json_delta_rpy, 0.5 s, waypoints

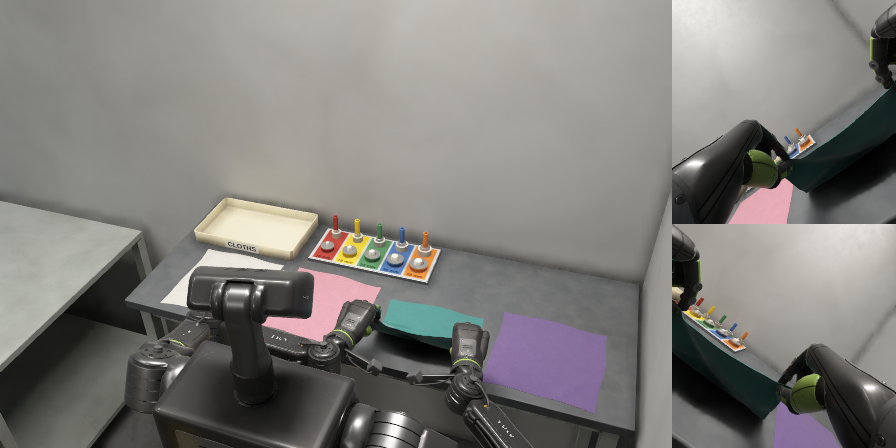R 508 -240 96, 69 10 -71, 71 11 70, 0, tips 15 44 123, 16 57 124, 7 44 65, -10 42 58, -22 41 52. L 507 -36 97, 70 -9 -70, -70 8 -71, 0, tips 15 -45 123, 16 -58 124, 7 -45 65, -10 -42 58, -22 -41 53. Base. Camera -571 -404 1172, 76 32 -57, 36 -93 -5

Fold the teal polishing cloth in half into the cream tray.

{"right": {"position": {"x": 9.8, "y": -0.2, "z": 11.0}, "rotation": {"roll": -0.1, "pitch": 1.5, "yaw": 0.0}, "thumb": {"thumb_x": 0.1, "thumb_y": 1.8, "thumb_z": -0.7}, "index": {"index_x": 0.1, "index_y": -1.3, "index_z": -0.4}, "middle": {"middle_x": -0.1, "middle_y": -0.1, "middle_z": 0.7}, "ring": {"ring_x": -0.1, "ring_y": 0.2, "ring_z": 0.3}, "little": {"little_x": 0.3, "little_y": 0.0, "little_z": -0.1}}, "left": {"position": {"x": 9.2, "y": 0.4, "z": 10.5}, "rotation": {"roll": 0.3, "pitch": 1.7, "yaw": 0.0}, "thumb": {"thumb_x": 0.2, "thumb_y": -2.6, "thumb_z": -0.9}, "index": {"index_x": 0.0, "index_y": 2.4, "index_z": -0.8}, "middle": {"middle_x": -0.1, "middle_y": -0.1, "middle_z": 0.4}, "ring": {"ring_x": -0.1, "ring_y": 0.0, "ring_z": 0.6}, "little": {"little_x": 0.3, "little_y": 0.0, "little_z": 0.0}}, "base": {"forward": 0.2, "left": 0.0, "turn_left": 0.0}}
